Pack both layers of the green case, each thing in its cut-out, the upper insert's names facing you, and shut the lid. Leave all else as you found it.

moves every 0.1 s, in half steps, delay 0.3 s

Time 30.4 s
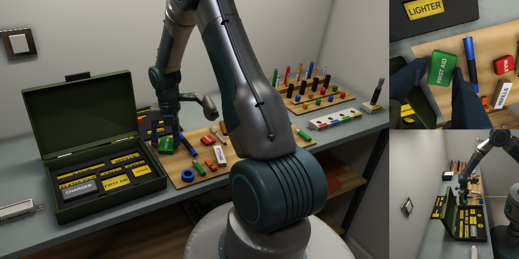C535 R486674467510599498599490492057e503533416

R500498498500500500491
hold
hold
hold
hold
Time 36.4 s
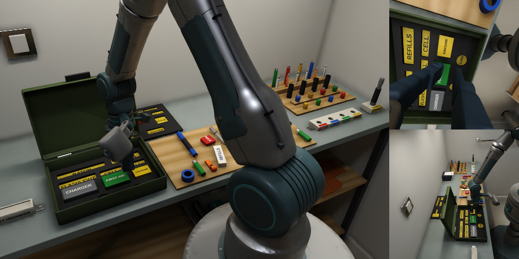C535 R458661426504599489535489407024e493519391

R626498550498538498500
R626498550498540498500
R626500550498540498500
R626500550498542498500
R624500549497542497500
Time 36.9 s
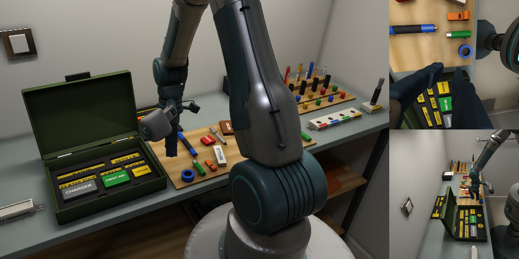C535 R488659438500599487506487401024e511516398

R624498551498542500500
R624498551498542500500
R626500550498542498500
R624500549498542498500
R624500551498542500500
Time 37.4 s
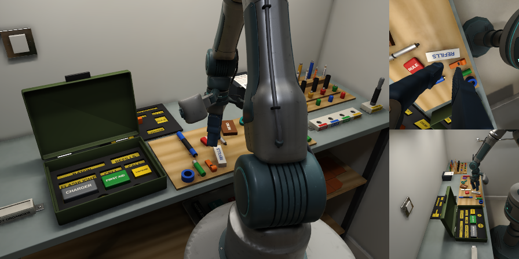C535 R519659451495599485471484406024e528518405

R624498551498542500500
R624498549498540500500
R623498549500538498500
R622498551500536498500
R622500551500534500500
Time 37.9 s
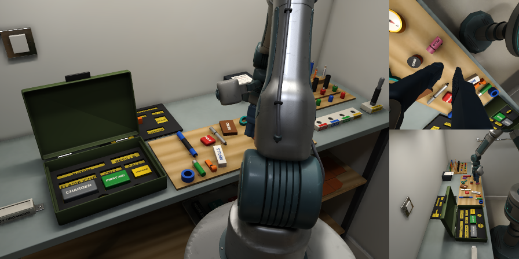C535 R550659464488598485439481423024e546523412

R620504550500532500500
R617508547500530500500
R600516540500524498500
R579526531500518498500
R545534518500512498500
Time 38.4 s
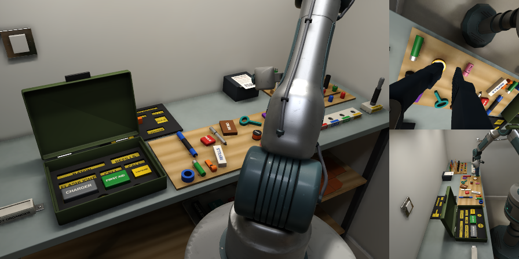C535 R580659478483598488419479446024e564534417

R519536506
R500522500502502498500
hold
R498496498
hold
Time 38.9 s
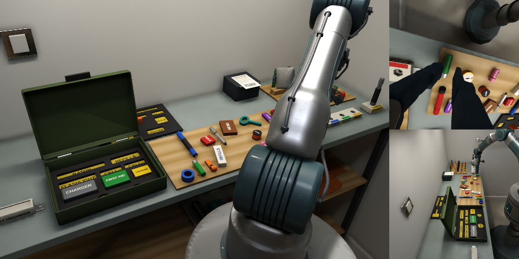C535 R597666485481598490411478459024e574546423

hold
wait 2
R497496495
R495496495
hold
hold
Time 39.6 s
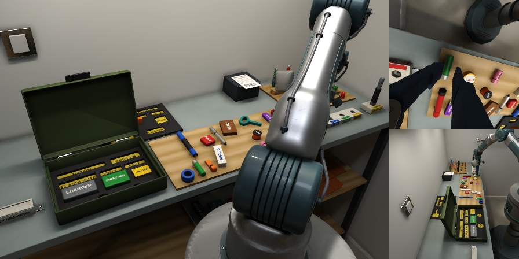C535 R597667485481598491411479459024e574546423

hold
R500512498
R500526500500498500500
R500532500
R500526498
R501518496
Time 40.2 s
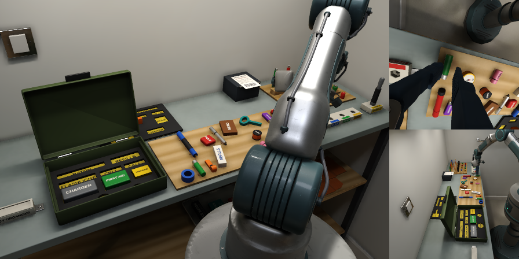C535 R597668485481598491411479459024e574546423

R502512498
R502508500
hold
hold
hold
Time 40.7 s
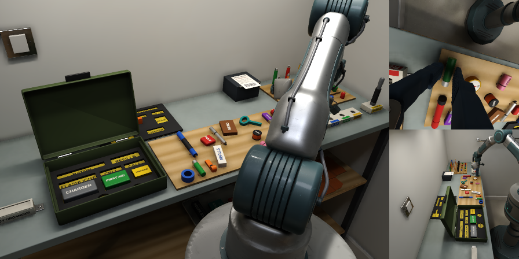C535 R597674485481598491412479458024e575550425

R498498498500500500486
hold
hold
hold
hold
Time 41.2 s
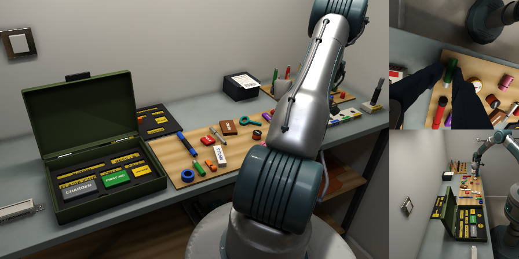C535 R597675485481598490412479458017e576551425

R499496496500500500495
hold
hold
hold
R498472498
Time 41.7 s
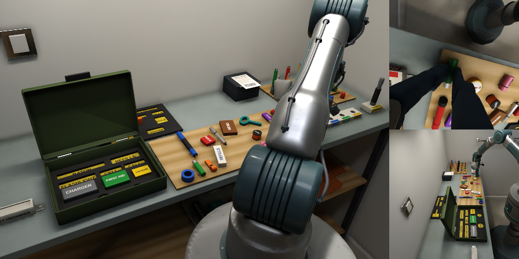C535 R597675485481598490412479458014e576551425

R493448496500496500500
R466424489500488500500
R431424477500480500500
R396440468500474500500
R380464460500470500500
R372484458498468502500
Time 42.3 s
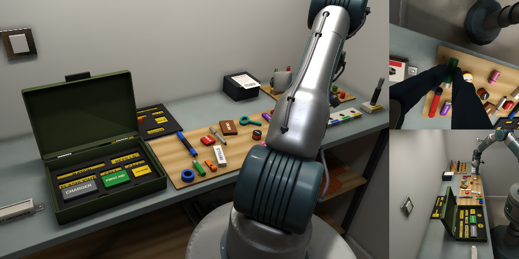C535 R593665484482598490414479454014e573545423

R370492460498466502500
R370498460500464502500
R370498458500464502500
R370498458500462502500
R370496460500460502500
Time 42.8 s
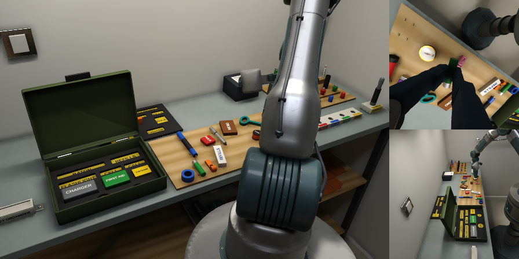C535 R563659475486598485430480432014e556531417

R370498460500458502500
R370498458500458502500
R370498458500458502500
R370496460500458502500
R370498460500458502500
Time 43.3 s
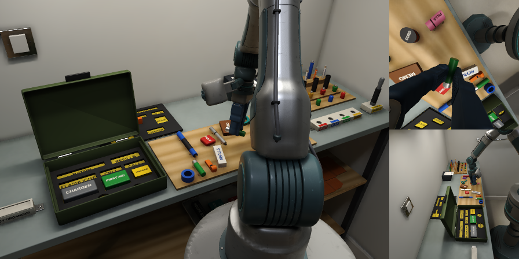C535 R531659464492598481457480412014e538524414

R370498460500460502500
R370498460500460502500
R370496460500460502500
R370498460500460502500
R370498460500462500500
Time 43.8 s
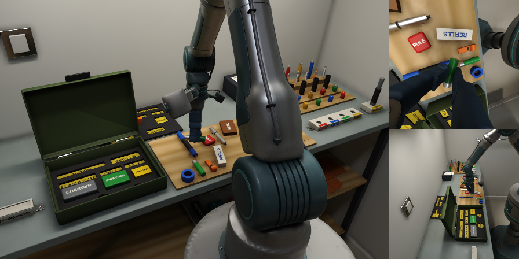C535 R499659454499598480491480403014e519522409

R369498462500464500500
R369498462500466502500
R371502462499470504500
R375506463500472502500
R392518469500476502500
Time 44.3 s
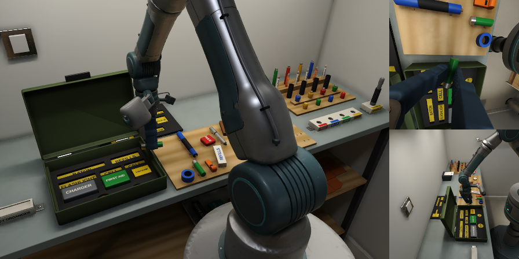C535 R467659444507598480523479405014e499524404

R414528473500482502500
R452534486500490502500
R481534494500494502500
R500522500
hold
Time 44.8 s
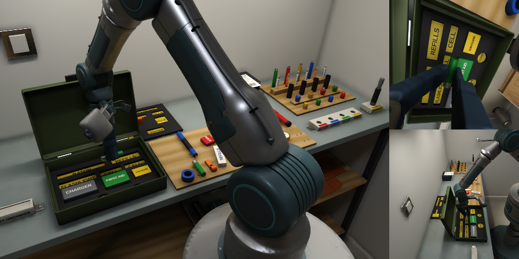C535 R440664436511598482543479412014e482532400

hold
hold
hold
hold
R506498501
hold
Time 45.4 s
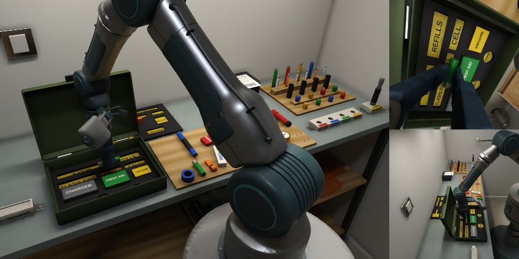C535 R439668436510598482544479413014e479535401

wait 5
R502512498
R502526498
R500530498
R500524498
R502518498
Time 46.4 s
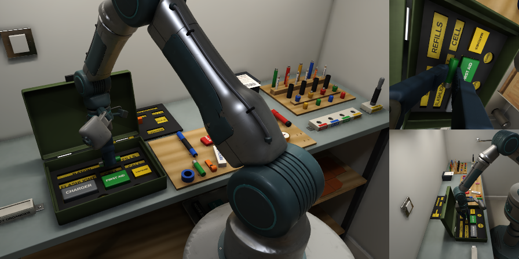C535 R439668436510598482544479413014e479536402

R504512499
R502506500
R502502498500500500510
R502500498500500500503
hold
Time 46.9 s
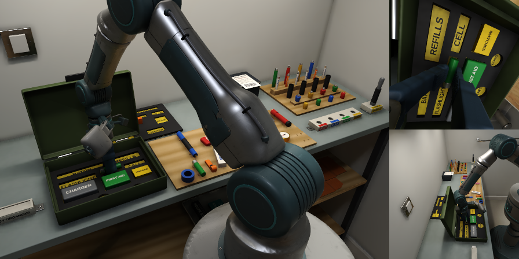C535 R439675436510598482544479413014e477539404

hold
hold
hold
hold
hold
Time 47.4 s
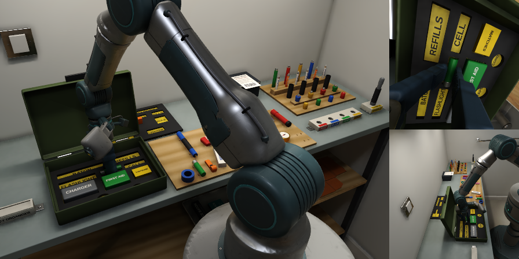C535 R439676436510598482544479413017e477540404

hold
hold
hold
R502474498500502502500
R508450500500508502516
